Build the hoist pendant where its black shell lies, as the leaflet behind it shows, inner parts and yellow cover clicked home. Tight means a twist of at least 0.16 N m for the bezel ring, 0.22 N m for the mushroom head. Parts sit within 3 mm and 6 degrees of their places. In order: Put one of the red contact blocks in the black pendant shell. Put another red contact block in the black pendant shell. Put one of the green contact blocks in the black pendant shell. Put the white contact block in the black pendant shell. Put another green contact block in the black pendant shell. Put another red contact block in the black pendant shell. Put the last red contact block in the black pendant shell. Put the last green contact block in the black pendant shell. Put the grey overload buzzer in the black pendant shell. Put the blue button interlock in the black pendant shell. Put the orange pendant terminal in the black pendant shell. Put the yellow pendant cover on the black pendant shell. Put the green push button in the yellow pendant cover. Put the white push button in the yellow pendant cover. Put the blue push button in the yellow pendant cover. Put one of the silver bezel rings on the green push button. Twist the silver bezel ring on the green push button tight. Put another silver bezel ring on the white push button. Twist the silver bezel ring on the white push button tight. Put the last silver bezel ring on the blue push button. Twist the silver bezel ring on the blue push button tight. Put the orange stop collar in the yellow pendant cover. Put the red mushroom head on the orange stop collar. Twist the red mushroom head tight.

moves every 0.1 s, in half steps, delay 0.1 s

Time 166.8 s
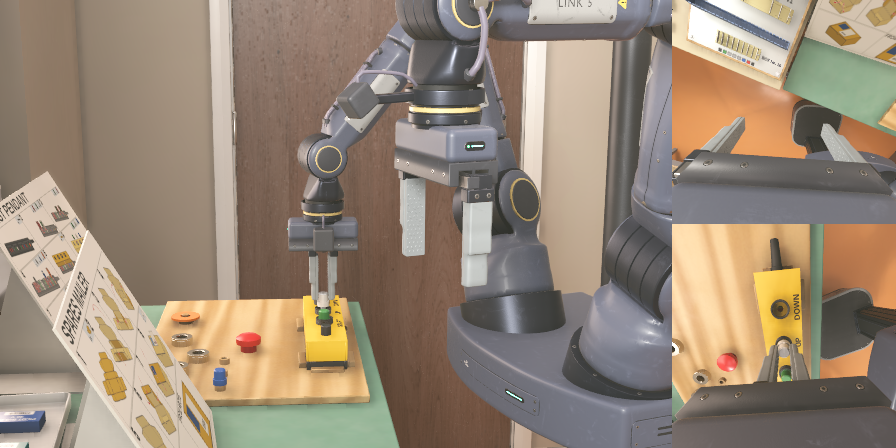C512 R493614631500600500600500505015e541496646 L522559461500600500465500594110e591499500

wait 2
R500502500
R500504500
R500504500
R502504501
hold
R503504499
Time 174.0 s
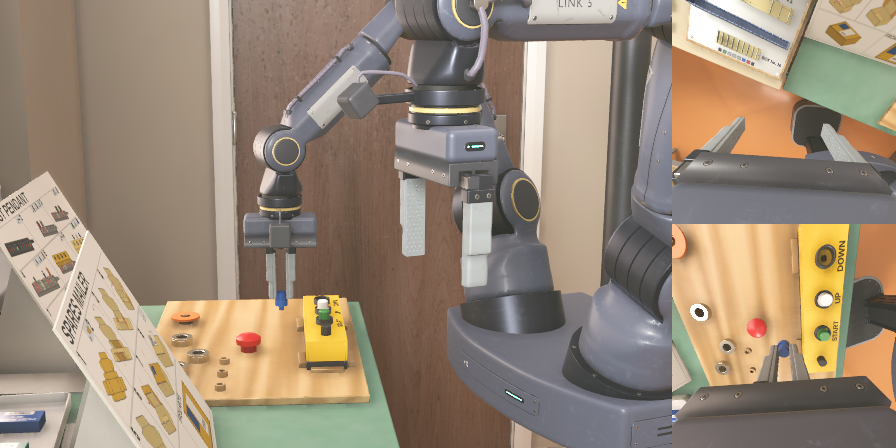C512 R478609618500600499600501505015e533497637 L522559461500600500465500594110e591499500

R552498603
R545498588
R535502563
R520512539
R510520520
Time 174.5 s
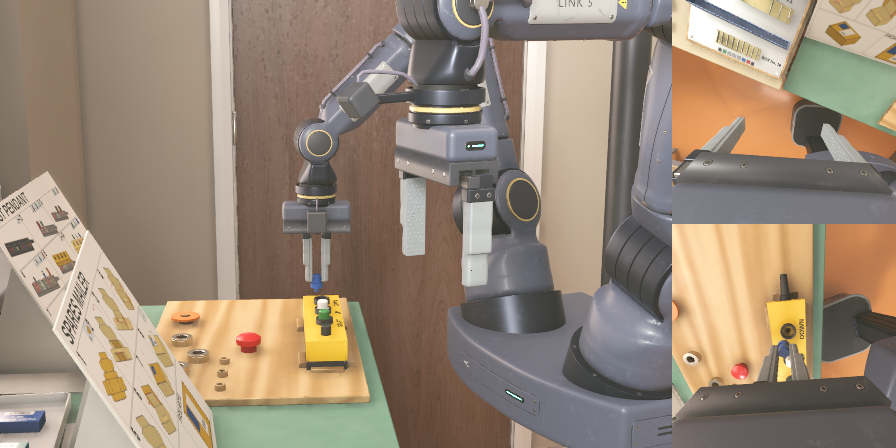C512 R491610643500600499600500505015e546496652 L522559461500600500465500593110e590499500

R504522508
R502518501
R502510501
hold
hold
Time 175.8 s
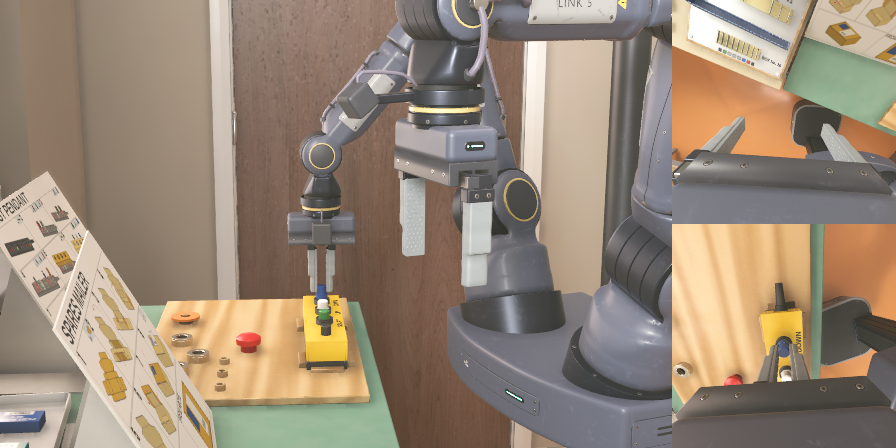C512 R492615645500600500600500505015e542496650 L522559461500600500465500594110e590499500

R502504501
hold
hold
R502500501
hold
R502500501
R502500501
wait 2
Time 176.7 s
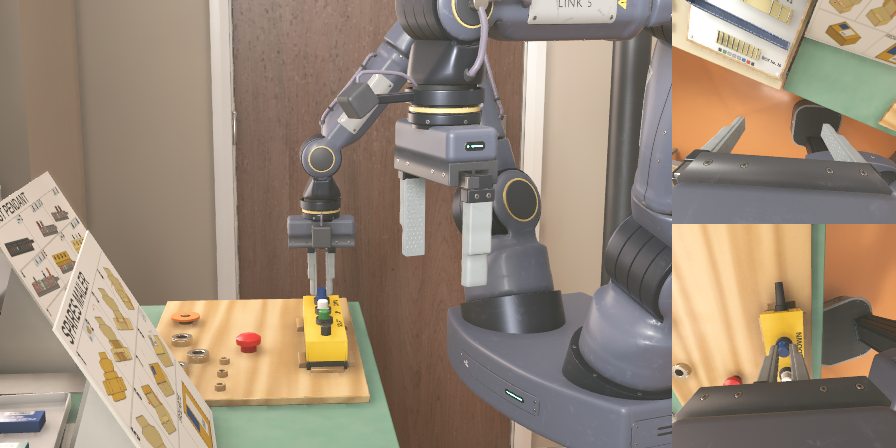C512 R492616645500600500600500505015e541497649 L522559461500600500465500594110e590499500

R502502501
R502506501
R502506501
R502504501500500500510
R502502501500500500509
hold
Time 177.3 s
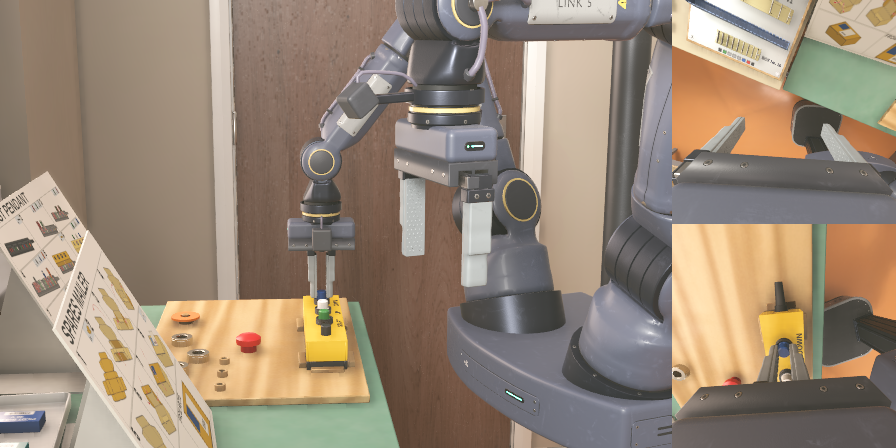C512 R492618645500600500600500505015e540497648 L522559461500600500465500594110e590499500

hold
hold
hold
R502496501
R502486501
R500474500500498500500
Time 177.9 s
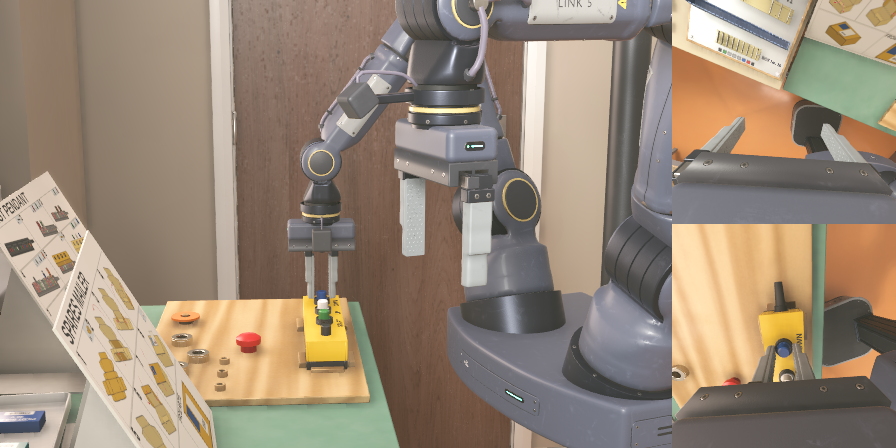C512 R492618645500600500600500505024e540497648 L522559461500600500465500594110e590499500

R494466498500494500500
R485464495500486500506
R465476490500468500500
R444490484500448500519
R423498477500428500500
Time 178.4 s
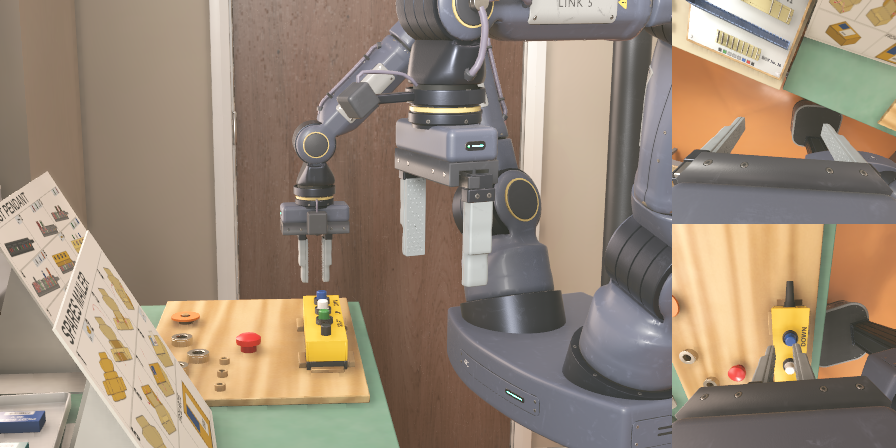C512 R488610644500600500598500518024e543496650 L522559461500600500465500594110e590499500

R406498471499412502500
R399500466500404500500
R396500465500400500500
R397504468499402502500
R395510467499400502500
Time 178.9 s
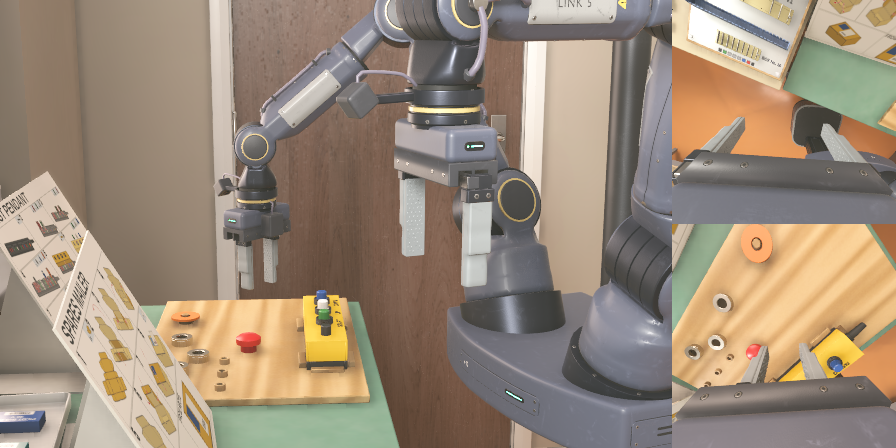C512 R463610636501600500557499582043e524502641 L522559461500600500465500594110e591499500

R403524470499406502500
R414540474499416502500
R431552480499434502500
R450554485499454502500
R475540493501474503500
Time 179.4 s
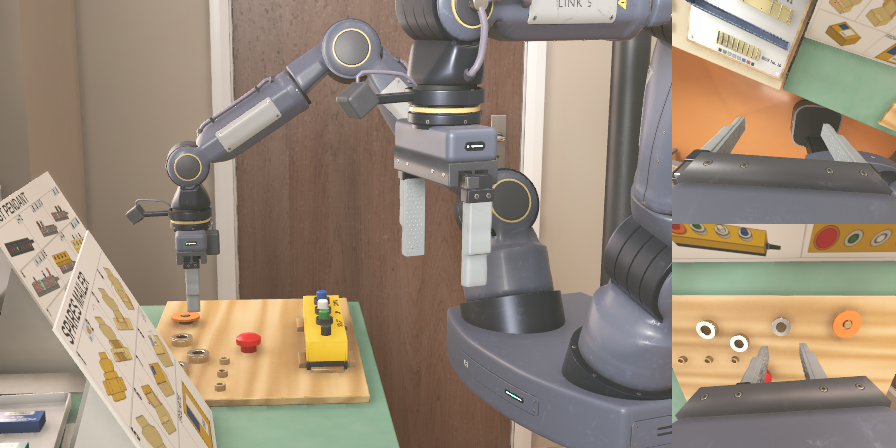C512 R439619628501600500481500598043e503516638 L522559461500600500465500594110e591499500

R492524499501488503500
R500510500
R502502501500500500500
hold
R500498500
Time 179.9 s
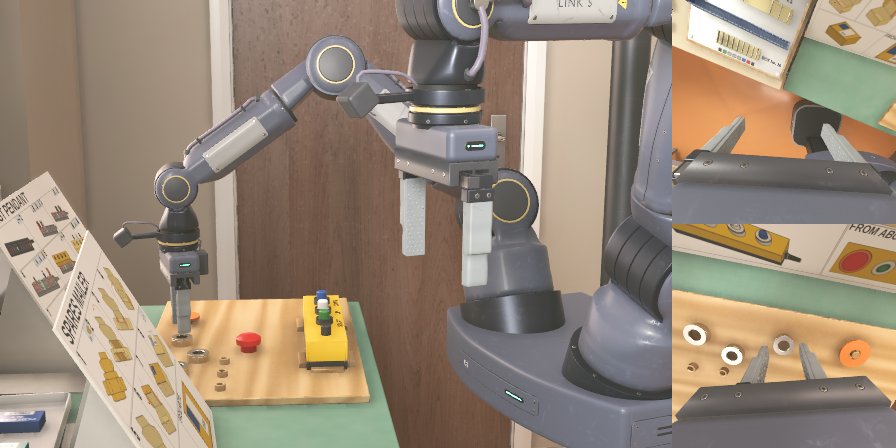C512 R435625627500600500468500595043e499521637 L522559461500600500465500594110e591499500

hold
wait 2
R504506501
R504514501
R502520501
R502520501
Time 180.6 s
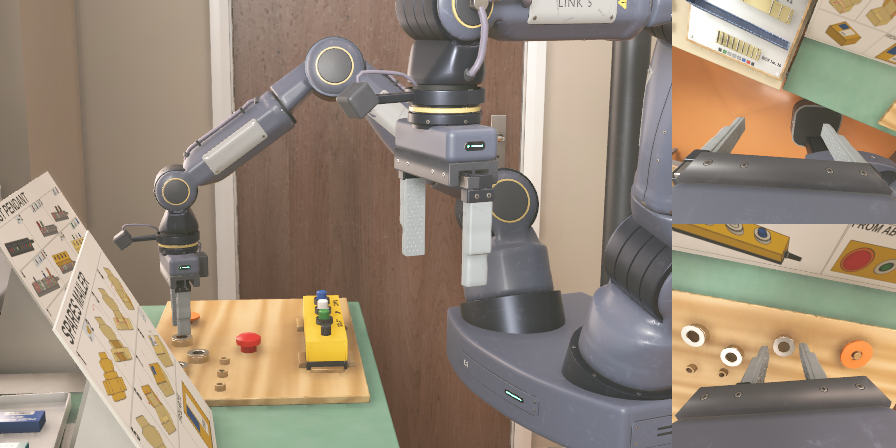C512 R435627627500600500469500595043e498522637 L522559461500600500465500594110e591499500

R502518501
R502514501
hold
R502502501500500500460
R502502501500500500460
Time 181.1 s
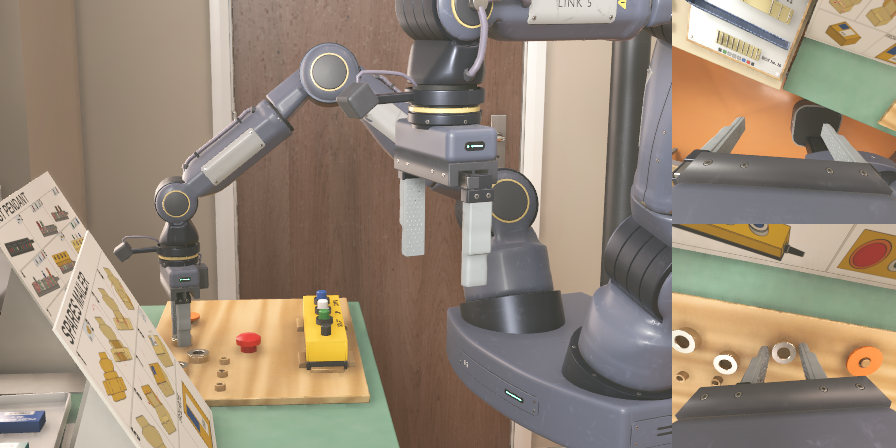C512 R435631627500600500469500595043e496524637 L522559461500600500465500594110e591499500

R502500501500500500460
hold
R503498499500500500466
hold
R502496501
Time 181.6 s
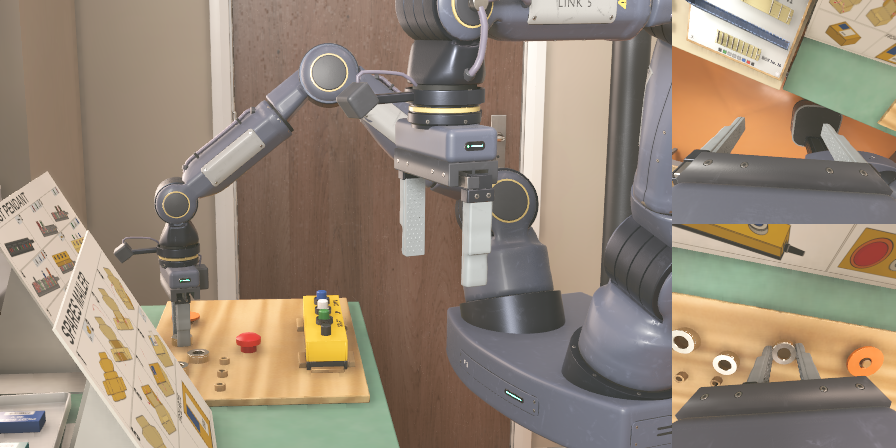C512 R435631627500600500469500595033e496524636 L522559461500600500465500594110e591499500

R504488501500498500500
R506474500499492502500
R516452497499478502500
R529434495500462500500
R542428494501444498500
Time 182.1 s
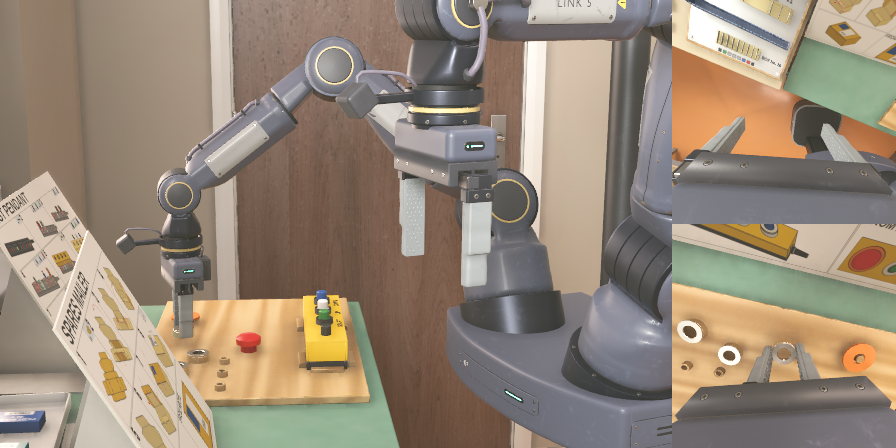C512 R437626627499600500462500592033e499521638 L522559461500600500465500594110e591499500

R553434493501428498500
R561452490500416500500
R565474491500412500500
R567488490500408500500
R565496489500408500500
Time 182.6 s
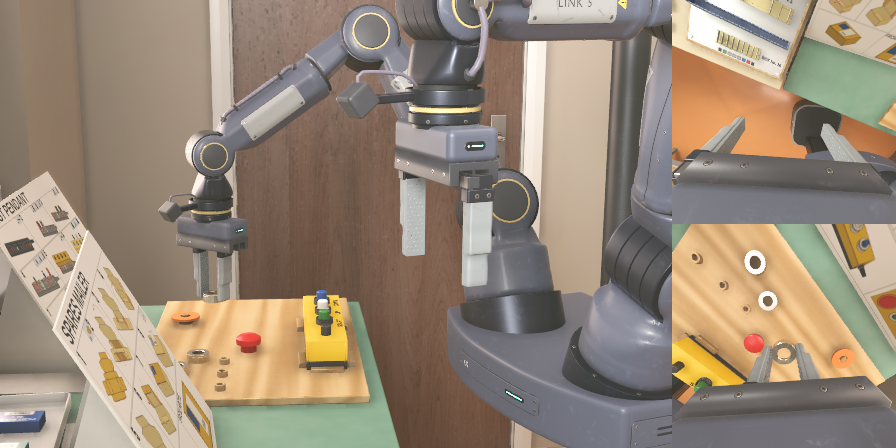C512 R451612624499600500412499548033e513509645 L522559461500600500465500594110e591499500

R567498490501406498500
R567500492501408498500
R567500490500406500500
R565498489500408500500
R567498490500408500500
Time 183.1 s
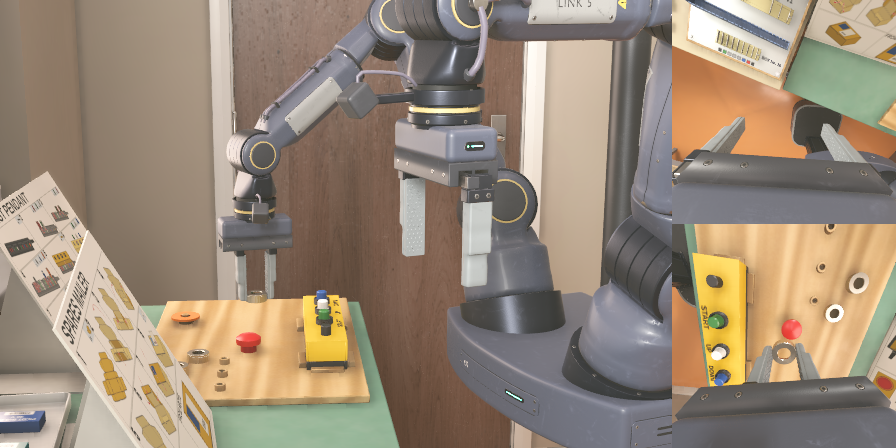C512 R468612621500600500406500465033e523505651 L522559461500600500465500594110e591499500

R567500490500408500500
R567500490501406498500
R565498491501410498500
R558498493498418499500
R549498494498434499500
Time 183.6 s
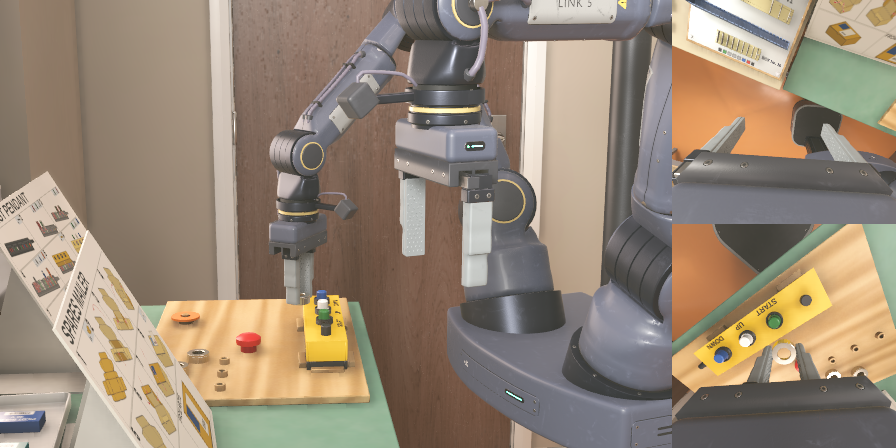C512 R485611619500600501465500406033e532501654 L522559461500600500465500594110e591499500

R536500496500452500500
R522502497500470500500
R511512498500486500500
R506520500500496500500
R502522501
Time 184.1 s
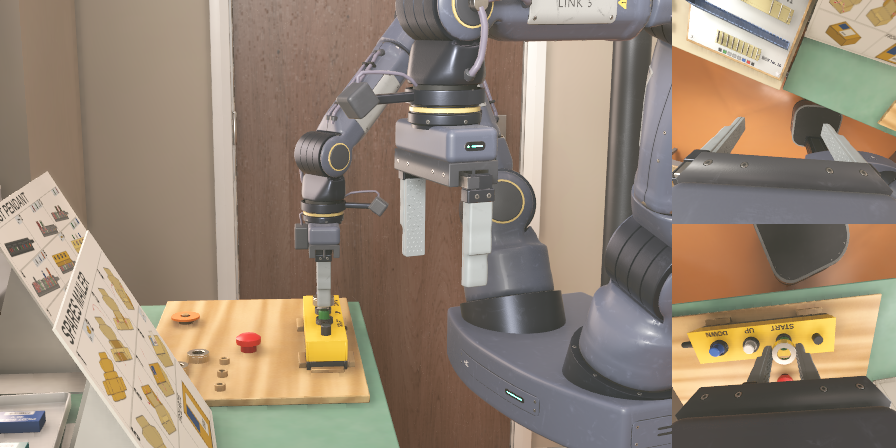C512 R493613617500600500504500400033e536500655 L522559461500600500465500594110e590499500

R500518500
R501510503500500500500
hold
R502498501
hold
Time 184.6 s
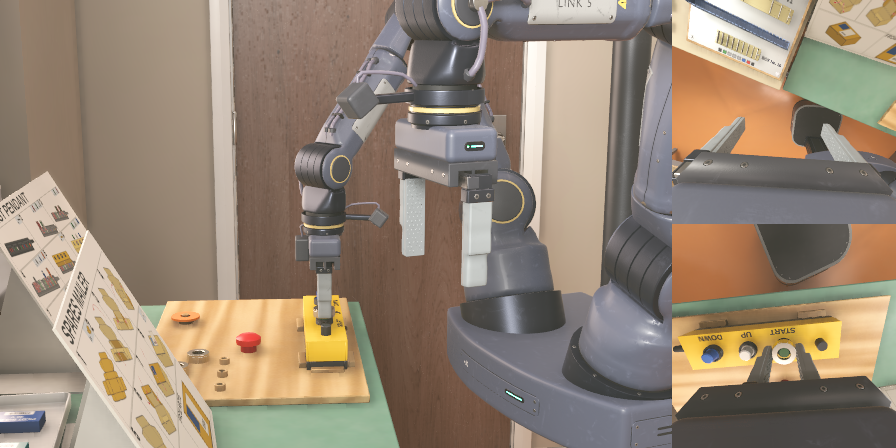C512 R493617618500600500504500400033e533501655 L522559461500600500465500594110e591499500

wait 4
R502504501
R501506503
R501508503
R502506501
R502508501
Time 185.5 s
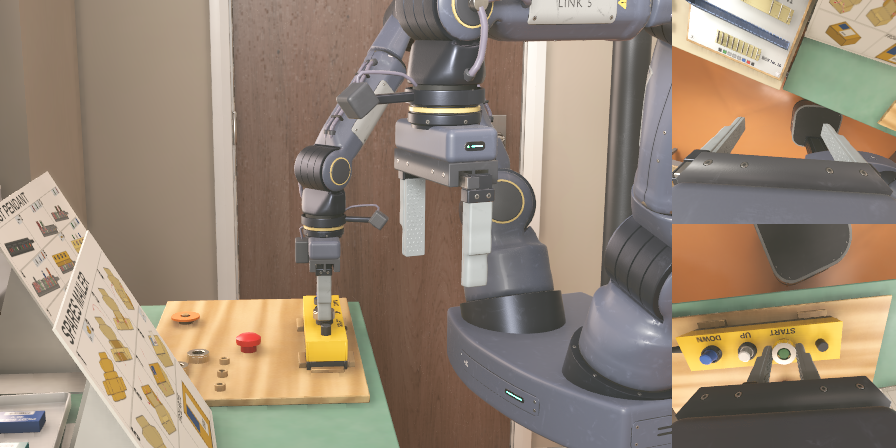C512 R493618618500600500504500400033e532501655 L522559461500600500465500594110e591499500

R502506501500508500500
R502502501500548500500
R502502501500592500500
R502502501500614500500
R502502501500618500500
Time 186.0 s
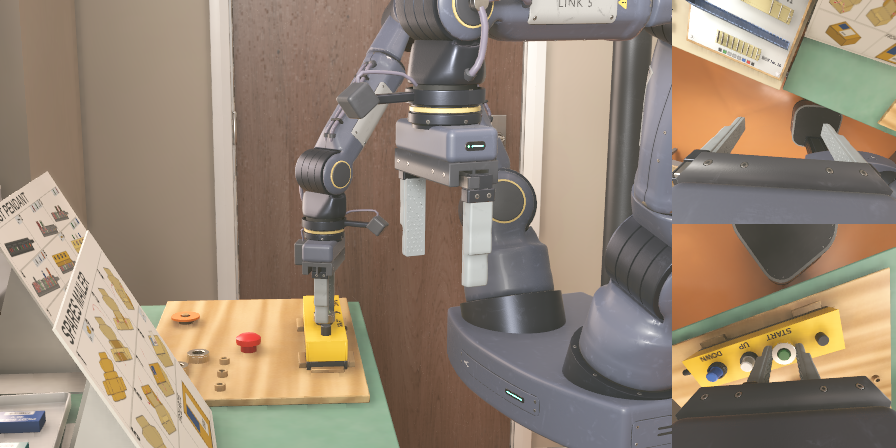C512 R494619617500600500471500404033e531501654 L522559461500600500465500594110e590499500

R502502501500620500500
R502502501500620500500
R502502501500618500500
R500502500500620500500
R502502501500618500500
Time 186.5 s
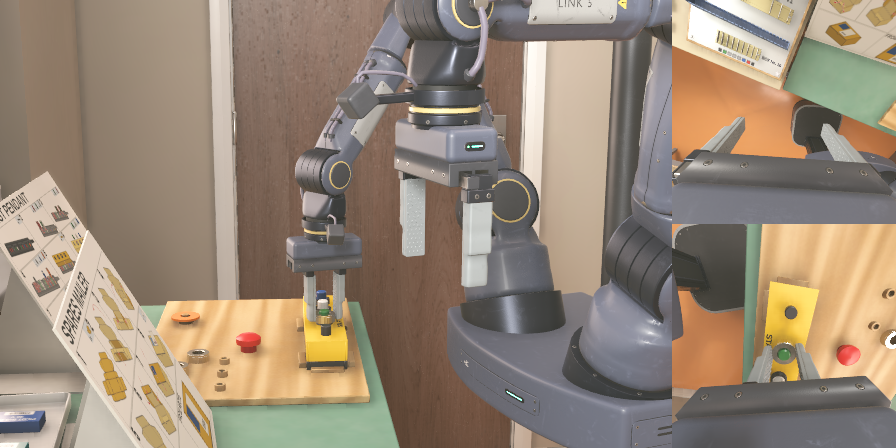C512 R493619617500600500402500481033e532500650 L522559461500600500465500594110e590499500

R502502501500620500500
R502502501500622500500
R502502501500620500500
R502502501500618500500
R502502501499620502500
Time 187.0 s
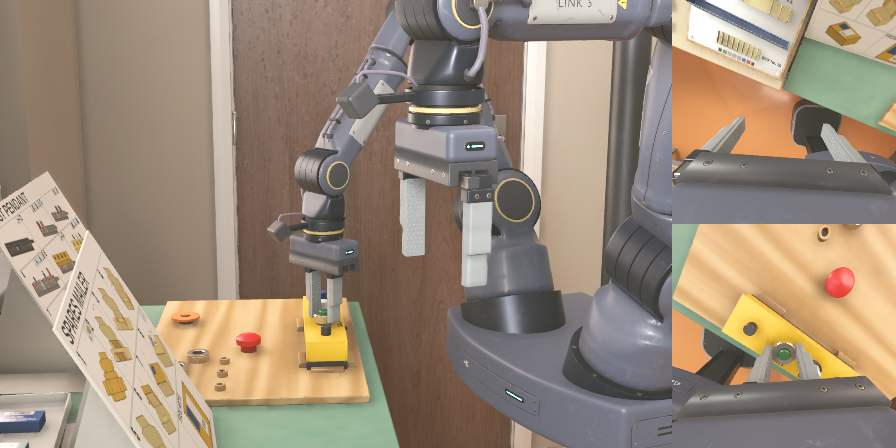C512 R493619617500600500438500578033e532499647 L522559461500600500465500594110e590499500

R502502501499620502500
R502502501500620500500
R502502501500618500500
R502502501500618500500
R502502501500620500500
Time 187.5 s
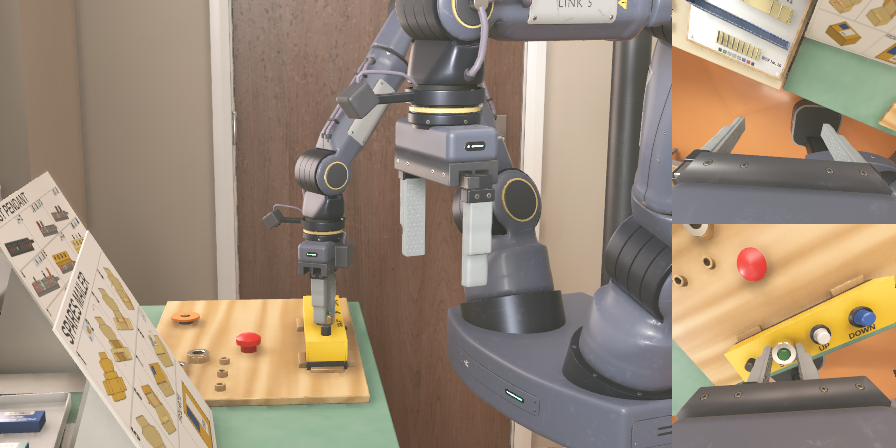C512 R493619618500600500540500591033e533498644 L522559461500600500465500594110e590499500

R502502501500618500500
R502502501500618500500
R502502501500620500500
R502502501499618502500
R502502501499612502500
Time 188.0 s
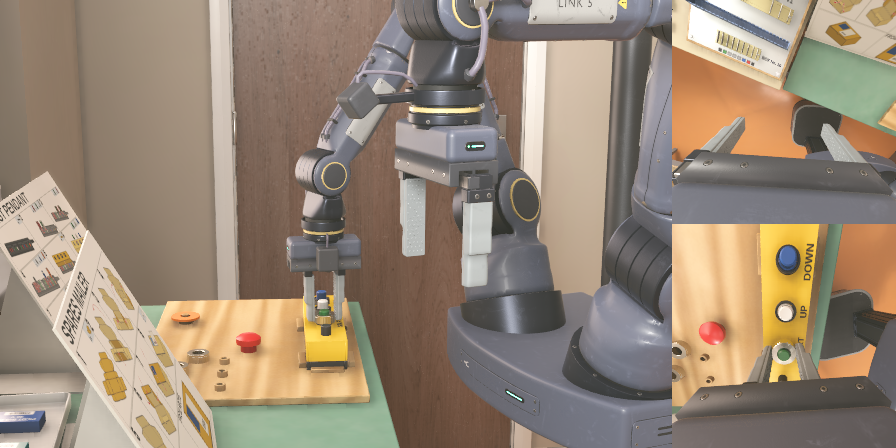C512 R493619618500600500600500507032e534497639 L522559461500600500465500594110e590499500

R502502501500572500500
R502502501500528500500
hold
hold
R502500501
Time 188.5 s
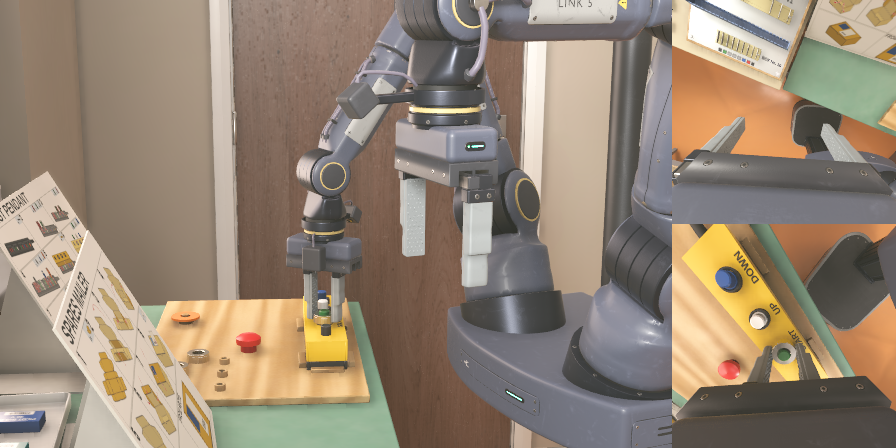C512 R494619618500600500589500455032e535496635 L522559461500600500465500594110e590499500

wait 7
R502498501500500500510
R502498501500500500508
hold
hold
hold
R500500500500470500500
R500500500500424500500
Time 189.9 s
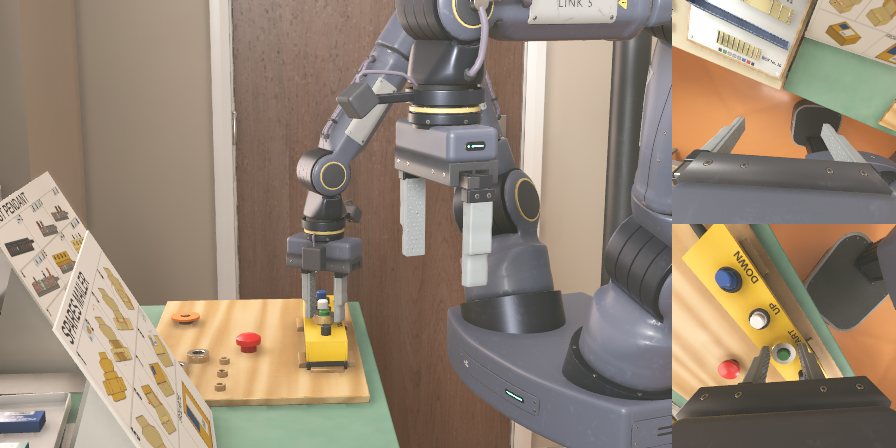C512 R494619618500600500589500455040e535496636 L522559461500600500465500594110e591499500

R502498501500394500500
R502498501500384500500
R501498503500382500500
R501500503500380500500
R502500501500384500500
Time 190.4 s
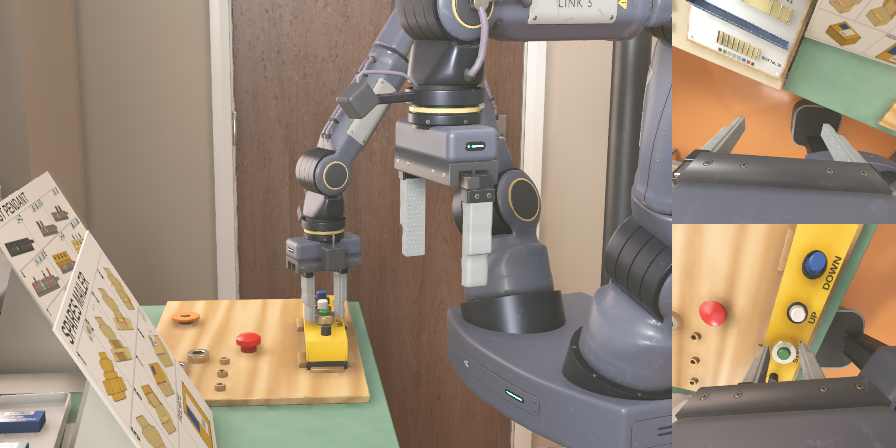C512 R493619618500600500585500553040e534497640 L522559461500600500465500594110e591499500

R502498501500384500500
R502498501500382500500
R502500501500382500500
R502500501500380500500
R502500501500380500500
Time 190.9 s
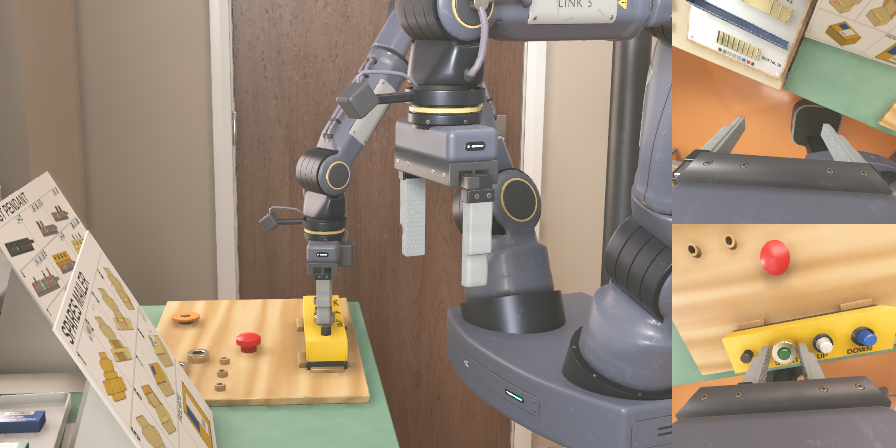C512 R494619617500600500493500600040e533498645 L522559461500600500465500594110e591499500

R501498503500382500500
R501498503500382500500
R500498500500382500500
R500500500500380500500
R502500501500380500500
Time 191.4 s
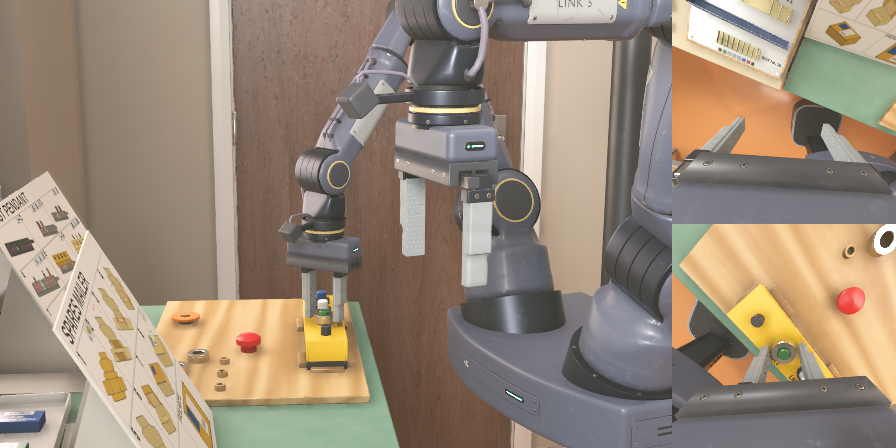C512 R493619617500600500408500539040e533499648 L522559461500600500465500594110e591499500

R502500501500382500500
R502498501500382500500
R502498501500384500500
R502500501499384502500
R502500501499382502500
